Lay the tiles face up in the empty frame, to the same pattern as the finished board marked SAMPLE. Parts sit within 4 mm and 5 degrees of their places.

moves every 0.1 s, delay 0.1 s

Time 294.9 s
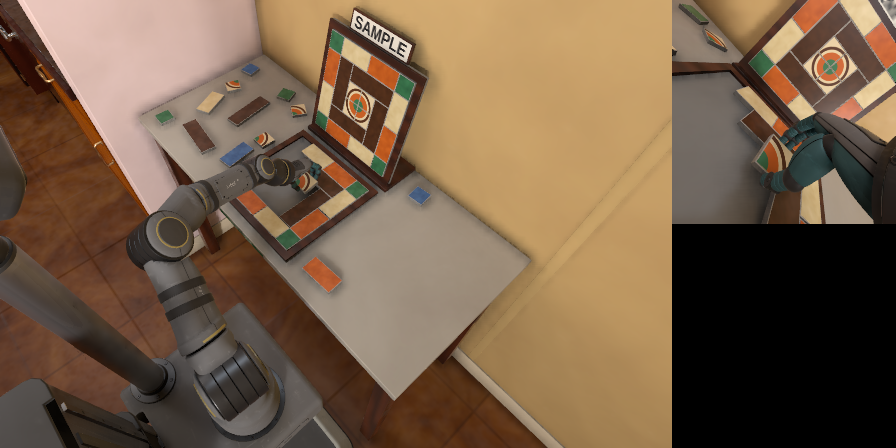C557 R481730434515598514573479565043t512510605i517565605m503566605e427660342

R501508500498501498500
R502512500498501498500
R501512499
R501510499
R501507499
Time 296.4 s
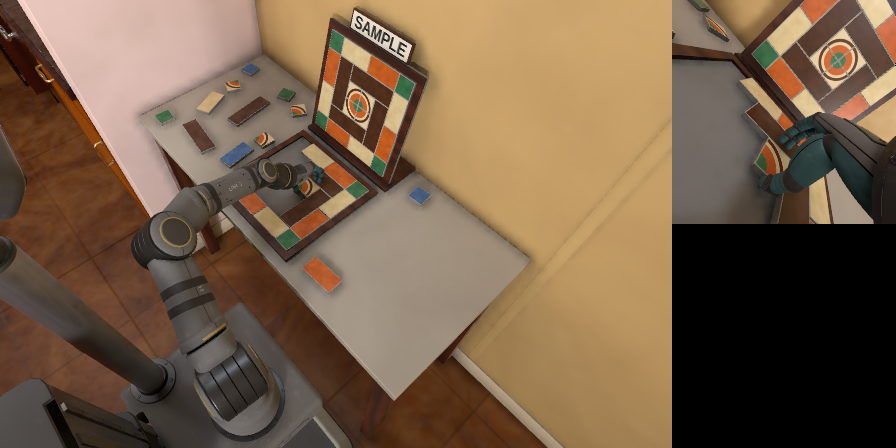C557 R483735434517598512573479565054t512505604i517571605m503571606e427664344

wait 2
R500499499
R499497497500499500500t501498500i500503500m500503500
R498491497499496500500
R499486498498492500500
R501486499496487500500t500501500
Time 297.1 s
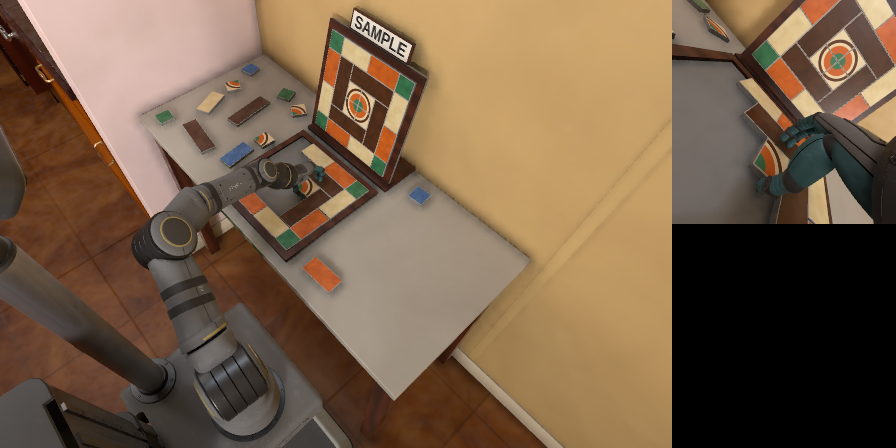C557 R483734434517598511572480567059t513503604i517574605m503574605e428661343

R502489500496482500500t500501500
R502493501495479500500
R502494501495478501500
R501495501495477501500
R502495500495477501500
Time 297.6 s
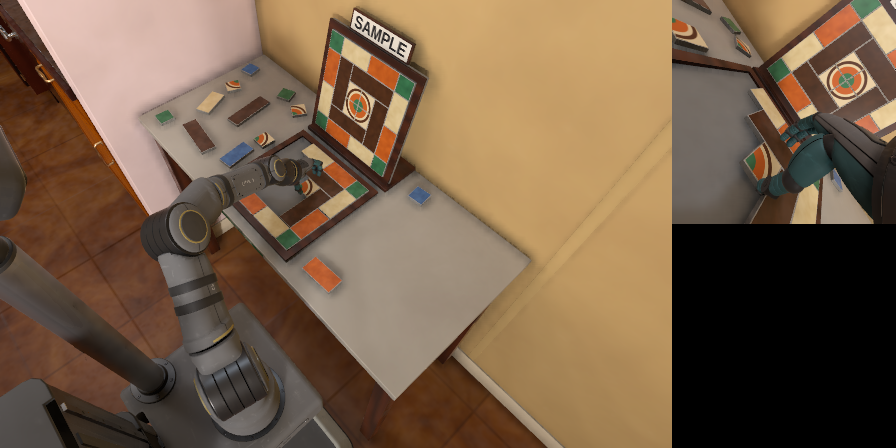C557 R483730434514599509552485584059t513503604i517575605m503575605e441650342

R502494501496477501500
R502494501496477501500
R502494502496477502500
R502494501496477502500
R502494501496477502500
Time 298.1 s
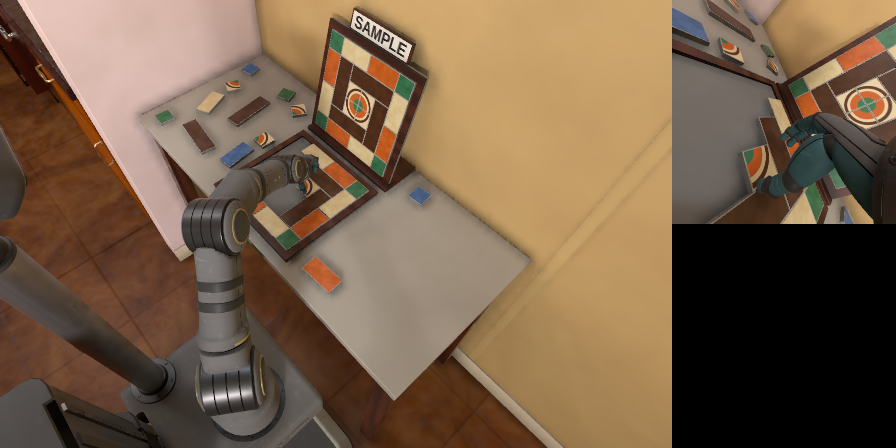C557 R483729435511599506518492598059t513503604i517575605m503575605e461644340

R502494502497476502500
R503495502497476502500
R503495502497477503500
R504497502497477503500
R503497502497477503500e530517501
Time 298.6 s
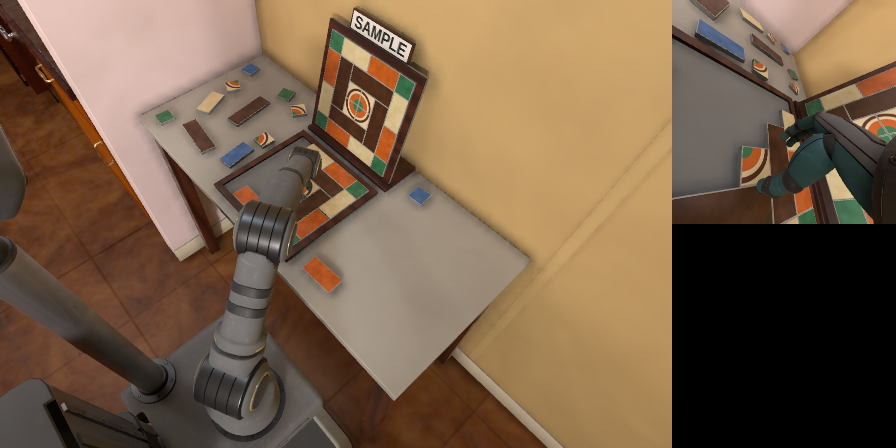C557 R484727435507600504488497599059t513503604i517575605m503575605e479647338

R504498502497477503500
R503499502497477503500
R503501502498476503500
R503503502498477503500
R503505501499478503500
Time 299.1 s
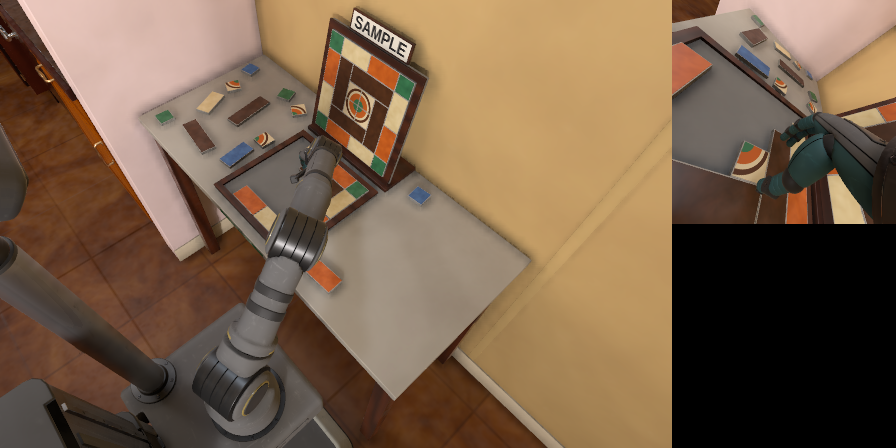C557 R484727436503600501456500590059t513503604i517575605m503575605e488656340

R503507501499480502500
R502505500499486502500
R501503500499492501500
hold
hold
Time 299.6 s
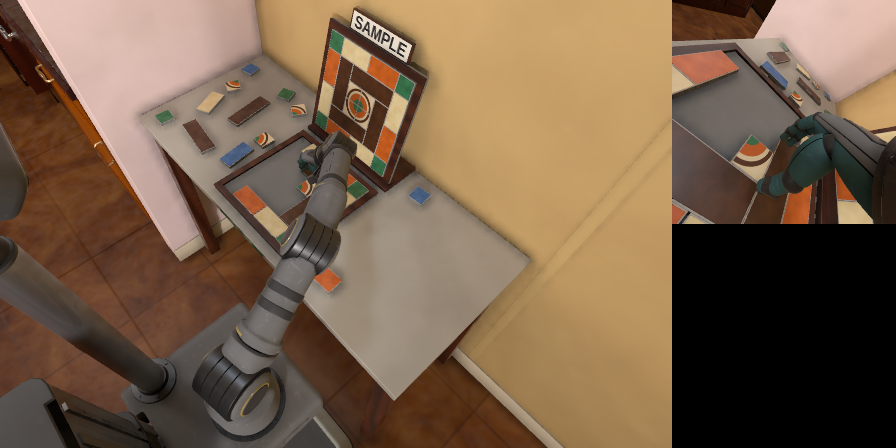C557 R485729437500600500438500578059t513503604i517575605m503575605e491664343

hold
hold
B499502500
B498507500
B496514500
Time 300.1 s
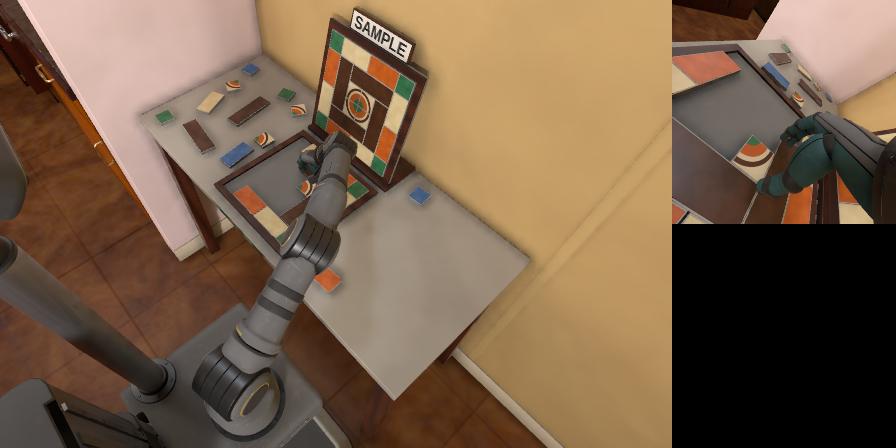C557 R484729437500600500437500578059t513503604i517575605m503575605e489664344

B493521500
B490529500
B488536500
B487542501
B485548501
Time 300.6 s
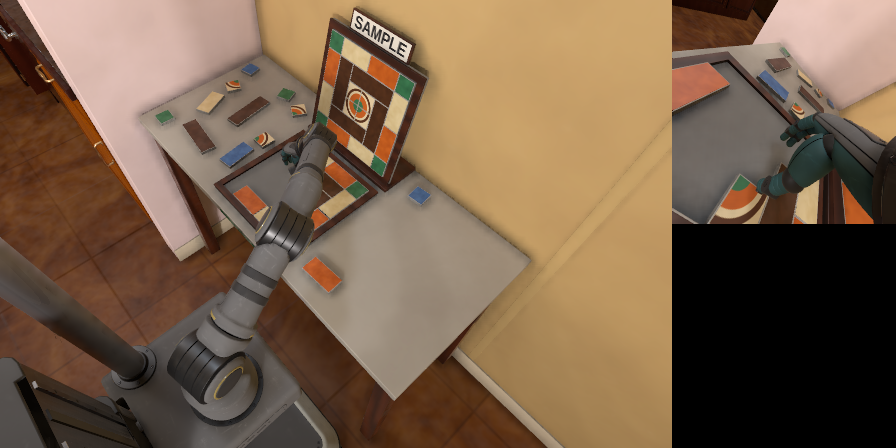C557 R466729448500600500437500578059t513503604i517575605m503575605e474664353

B483553500
B481558500
B480562501
B479565501
B479567500
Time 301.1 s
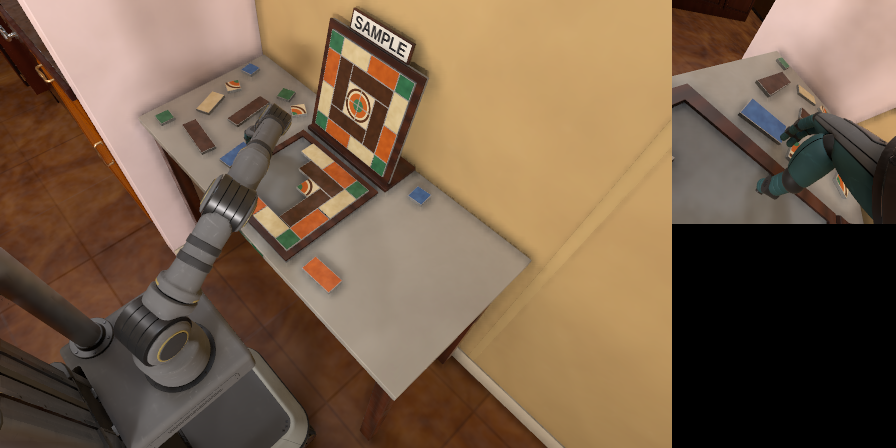C557 R436729465500600500437500578059t513503604i517575605m503575605e445664369

B479568500
B478568501
B478568501
B478567500
B479565500
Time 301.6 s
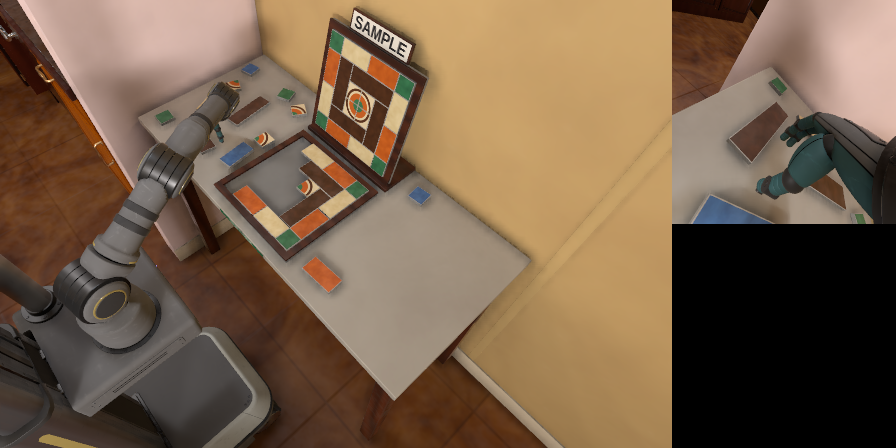C557 R403729484500600500437500578059t513503604i517575605m503575605e412664389

B480562501
B481558501
B483554500
B485549500
B486543500
